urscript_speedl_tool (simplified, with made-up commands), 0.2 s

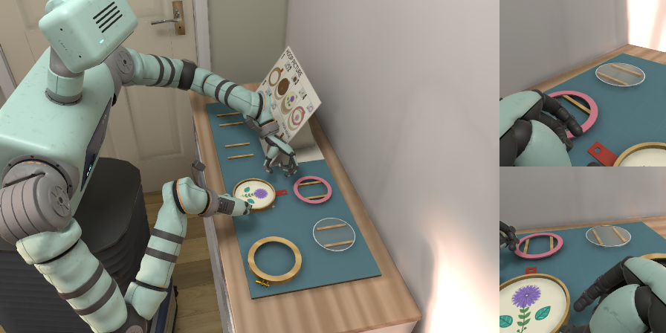R -15 830 757, 18 72 67, 94 8 -34, 10, tips 13 24 105, 13 55 105, 5 37 63. L 88 837 868, -18 74 -64, -98 -5 22, 20, tips 13 -16 91, 14 -60 91, 5 -37 63. Base. Camera 884, 1 68 73, 100 -1 0

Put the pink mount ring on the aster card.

right: speedl(in_tool([-0.011, 0.043, -0.024, 0.38, 0.03, -0.33]), a=5)
right: rq_move(225)
right: set_thumb([0.000, 0.000, 0.000])
right: set_index([0.000, 0.000, 0.000])
right: set_middle([0.000, 0.000, 0.000])
left: speedl(in_tool([0.021, -0.067, 0.026, 0.53, -0.01, -0.52]), a=5)
left: rq_move(202)
left: set_thumb([-0.005, 0.013, 0.001])
left: set_index([0.001, 0.018, 0.001])
left: set_middle([0.000, 0.000, 0.000])
set_base([0.000, 0.000, 0.00])
